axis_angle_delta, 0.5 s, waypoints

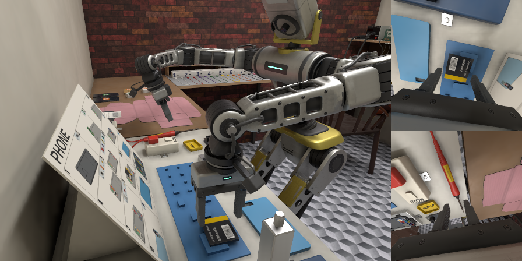R 465 -157 87, -34 4 -94, -11 -99 0, 33. L 530 364 50, -1 -3 -100, 99 -13 0, 69. Base. Camera 743 719 409, -38 -84 -39, -91 41 0

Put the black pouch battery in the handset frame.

right position: 0.0 0.0 0.0
left position: 0.4 0.4 0.0; rotation: 0.77 -0.64 -0.01 0.3
base: 0.0 0.0 0.0
